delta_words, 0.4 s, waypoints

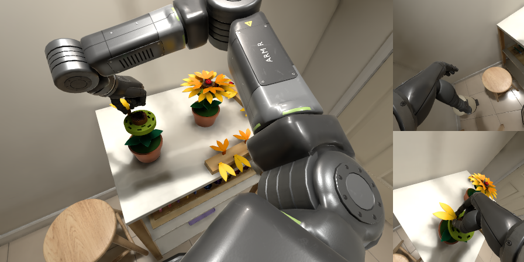R -185 366 412, -11 99 9, 58 -1 81, 3, tips 15 33 124, 16 58 126, 6 44 72, -10 40 64, -22 39 58. L -467 269 3, 0 100 1, 60 0 -80, 96, tips 15 12 123, 21 -106 124, 4 -106 125, -13 -107 122, -28 -104 102. Base. Head -47 46. Camera 1364, 3 74 67, 100 -4 0

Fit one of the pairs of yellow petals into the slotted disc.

R right 3 close 2t500501500i500499499m500500501r500500501l500500501 L right 0 B500500500 E501500
